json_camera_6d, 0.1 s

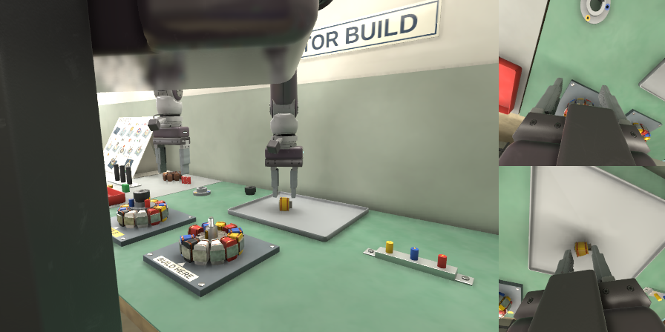R 94 71 786, 2 99 17, 98 1 -22, 37. L -221 9 858, 2 99 16, 91 5 -40, 71. Base. Camera 259, -2 -99 -17
{"right": {"position": [0.094, 0.071, 0.786], "rotation": [0.217, -0.168, 0.961, 0.976, 0.013, -0.218], "gripper": 0.037}, "left": {"position": [-0.221, 0.009, 0.858], "rotation": [0.406, -0.159, 0.900, 0.914, 0.049, -0.403], "gripper": 0.071}, "base": [0.000, 0.000, 0.000]}

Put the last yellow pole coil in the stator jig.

{"right": {"position": [0.094, 0.073, 0.786], "rotation": [0.217, -0.168, 0.961, 0.976, 0.013, -0.218], "gripper": 0.037}, "left": {"position": [-0.221, 0.009, 0.858], "rotation": [0.406, -0.158, 0.900, 0.914, 0.050, -0.403], "gripper": 0.071}, "base": [0.000, 0.000, 0.000]}
